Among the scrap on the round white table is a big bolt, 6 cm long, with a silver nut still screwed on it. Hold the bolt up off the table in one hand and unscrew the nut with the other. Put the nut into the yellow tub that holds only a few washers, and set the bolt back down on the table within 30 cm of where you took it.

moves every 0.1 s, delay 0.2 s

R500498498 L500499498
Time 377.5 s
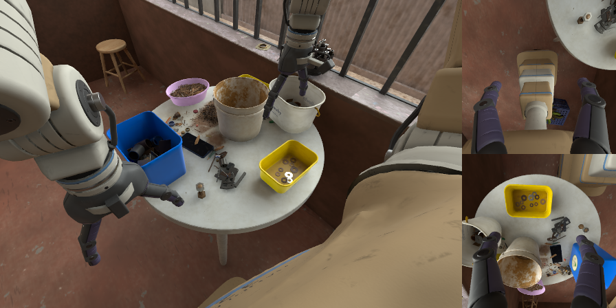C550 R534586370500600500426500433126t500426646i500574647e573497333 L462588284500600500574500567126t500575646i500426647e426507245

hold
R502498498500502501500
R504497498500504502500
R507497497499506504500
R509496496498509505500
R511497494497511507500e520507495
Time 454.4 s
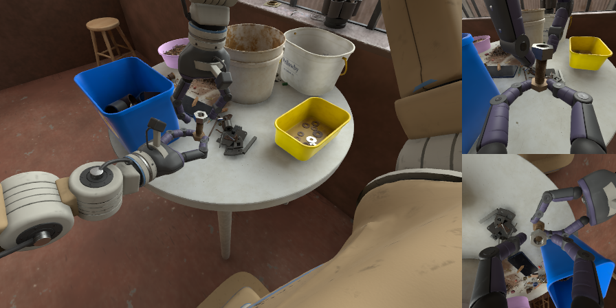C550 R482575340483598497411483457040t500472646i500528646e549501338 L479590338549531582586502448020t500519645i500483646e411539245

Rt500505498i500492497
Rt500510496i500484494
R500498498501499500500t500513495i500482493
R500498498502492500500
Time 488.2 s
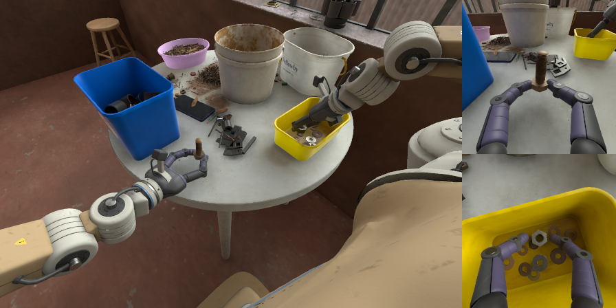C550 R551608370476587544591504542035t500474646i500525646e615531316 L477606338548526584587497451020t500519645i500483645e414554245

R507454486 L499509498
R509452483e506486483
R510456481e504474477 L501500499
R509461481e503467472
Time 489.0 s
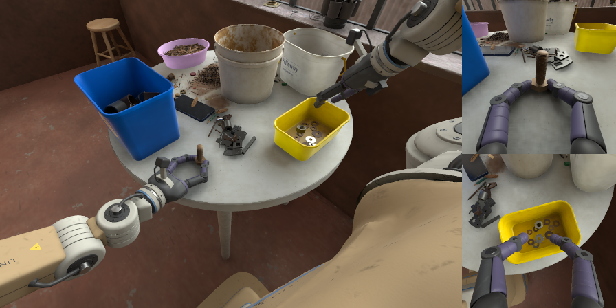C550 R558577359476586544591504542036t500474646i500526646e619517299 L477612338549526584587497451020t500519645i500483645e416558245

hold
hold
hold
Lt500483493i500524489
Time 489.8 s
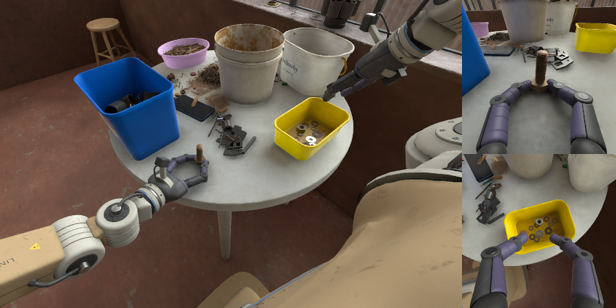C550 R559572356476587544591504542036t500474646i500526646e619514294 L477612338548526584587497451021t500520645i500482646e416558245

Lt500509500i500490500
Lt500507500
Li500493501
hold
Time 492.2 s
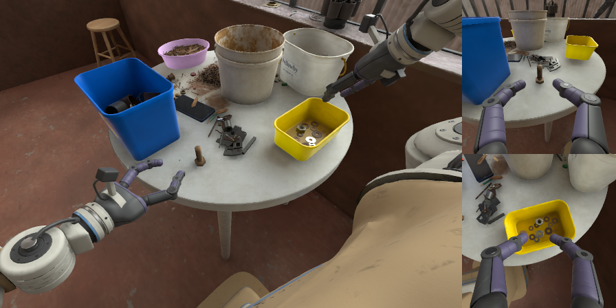C550 R559572357476587544591504542036t500474646i500526646e620514295 L465595318548526584587497451046t500532646i500469647e403532239

hold
hold
hold
hold
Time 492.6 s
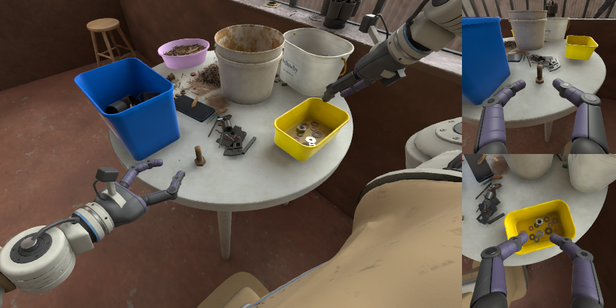C550 R559572357476587544591504542036t500474646i500526646e620514295 L465595318548526584587497451046t500532646i500469647e403532239

done
